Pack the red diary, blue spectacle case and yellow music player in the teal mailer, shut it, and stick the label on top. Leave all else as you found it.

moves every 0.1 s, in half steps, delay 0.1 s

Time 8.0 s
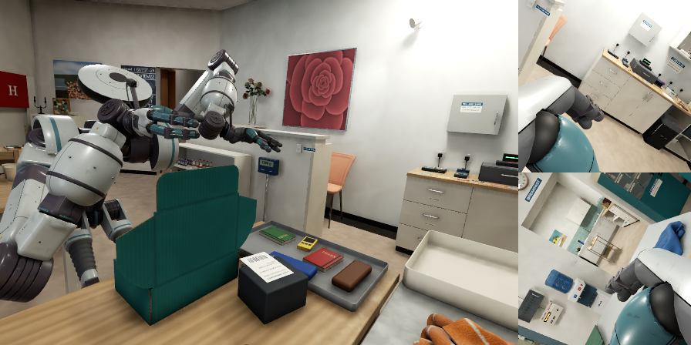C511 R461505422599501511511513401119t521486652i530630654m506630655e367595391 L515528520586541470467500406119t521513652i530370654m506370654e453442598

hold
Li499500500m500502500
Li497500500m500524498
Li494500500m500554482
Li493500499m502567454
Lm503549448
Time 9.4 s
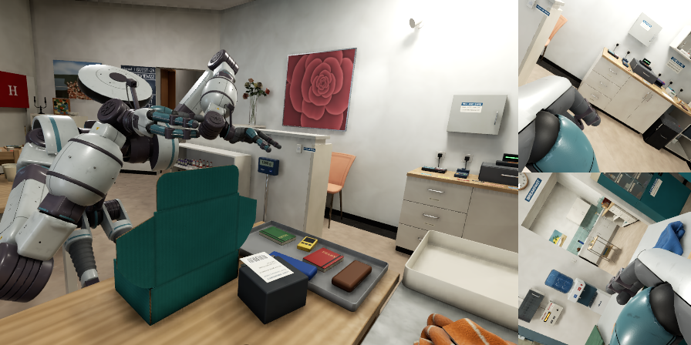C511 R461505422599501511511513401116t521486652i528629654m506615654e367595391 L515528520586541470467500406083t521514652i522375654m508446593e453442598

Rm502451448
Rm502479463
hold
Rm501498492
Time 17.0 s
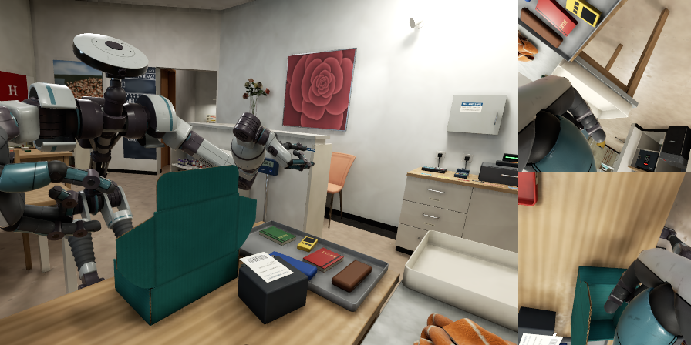C511 R439538351580528553458589516037t522518653i521598654m508554593e309524369 L548535508588503547466435568034t522479653i521405655m508445593e486576586

L521520440471474508500
L521518443471474508500
L523518444471474508500
L521518446471476508500
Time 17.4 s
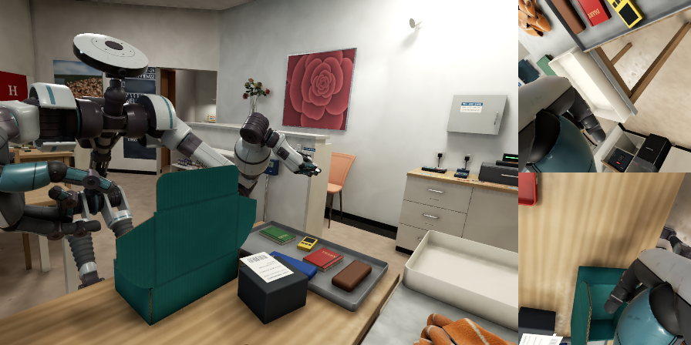C511 R439538352580528553458589516037t522518653i521598654m508554593e309524369 L552539498578517560457446572034t522479653i521405655m508445593e486579570

L520520447471476508500
L520520450470476505500
L517524453470476505500
L516524454469476506500
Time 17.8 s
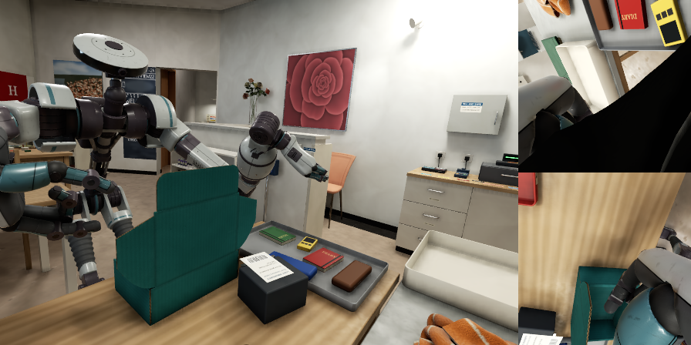C511 R439538352580528553458589516037t522518653i521598654m508554593e309524369 L556544488565534567446459573034t522479653i521405655m508445593e484580553

L512526456469476506500
L509528459469478506500
L505530460469478506500
L503532465469478506500
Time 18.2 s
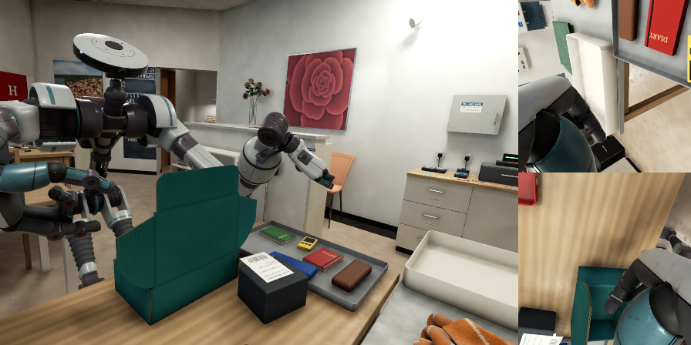C511 R439538352580528553458589516037t522518653i521598654m508554593e309524369 L557550479551552568435472571034t522479653i521405655m508445593e480581539

L498536468469478506500
L494538472468478505500
L488540472468478505500
L482542475468478505500
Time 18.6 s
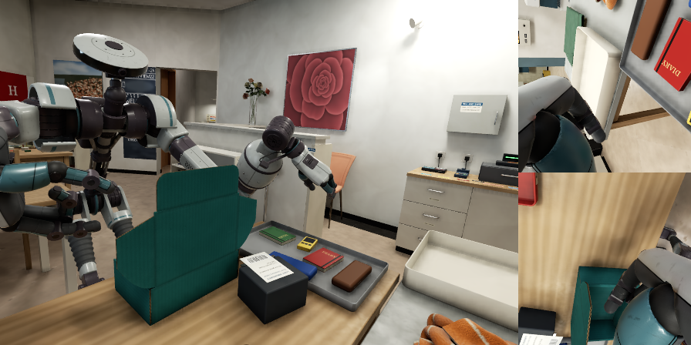C511 R439538352580528553458589516037t522518653i521598654m508554593e309524369 L556559471536571560424485563034t522479653i521405655m508445593e473585529

L480546478468478505500
L477548481468478505500
L473550482468478505500
L473560485472480504500
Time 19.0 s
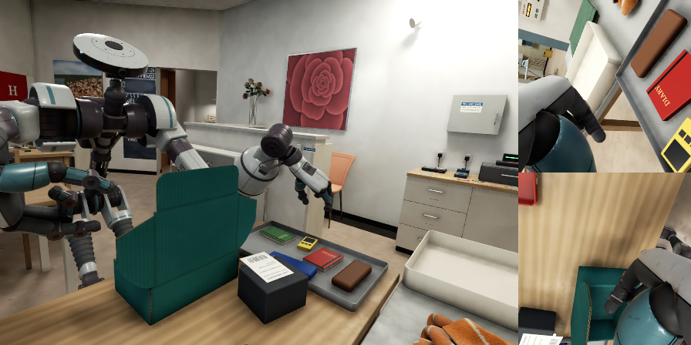C511 R439538352580528553458589516037t522518653i521598654m508554593e309524369 L551568467525583549416494554034t522479653i521405655m508445593e467590525

L477574489477486503500
L486576492484492502500
L494566497e477532522
L499542499e495516526
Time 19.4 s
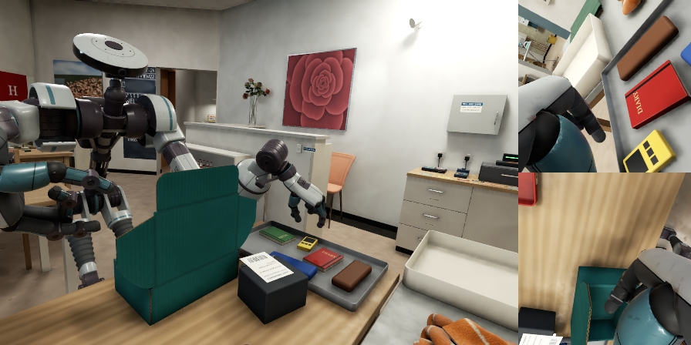C511 R439538352580528553458589516037t522518653i521598654m508554593e309524369 L547584465519590538411500546034t522479653i521405655m508445593e456600526

L500520500e503506517
hold
R500500500
hold
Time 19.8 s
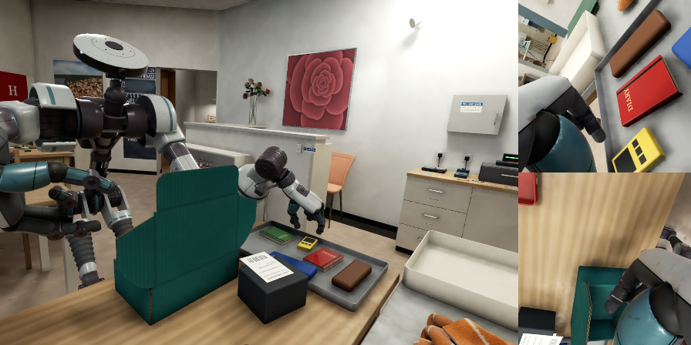C511 R439537352580528553458589516037t522518653i521598654m508554593e309524369 L547586465520590538411500546034t522479653i521405655m508445593e456601528

L500502500
L497514494500502500500e508502518
L494530489500504500500e517502535
L495538490500504500500e521502545
L498540496e520502543
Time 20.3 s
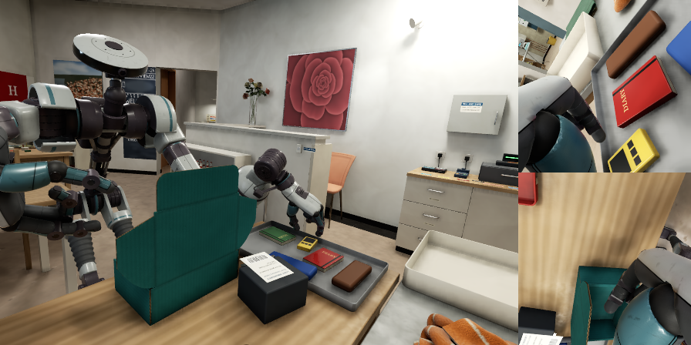C511 R439537352580528553458589516037t522518653i522598654m508554593e309524369 L546590463521590538412500548034t522479653i521405655m508445593e459601534

L501536499e508504532
L500532500
L499520499
hold
